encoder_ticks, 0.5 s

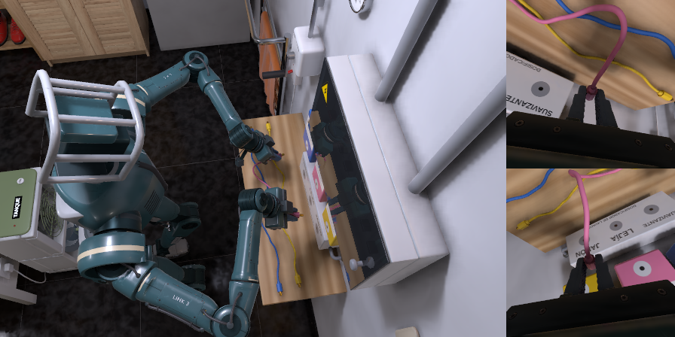R joints 87 38 -82 114 -125 85 -93, 523 -116 209, 60 2 -80, 15 98 14, 17. L joints 76 43 -90 112 -139 75 -88, 527 153 94, 59 1 -80, -21 97 -14, 16. Torso joints 379. Base. Camera 336 -489 1289, 8 45 -89, 99 -15 1
3038,2482,1111,3345,628,3018,986,17,2910,2532,1019,3324,462,2899,1044,16,379,0,0,2048

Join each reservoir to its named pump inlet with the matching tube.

3054,2432,1132,3286,666,2964,893,0,2919,2496,1020,3281,497,2795,917,0,379,0,0,2048
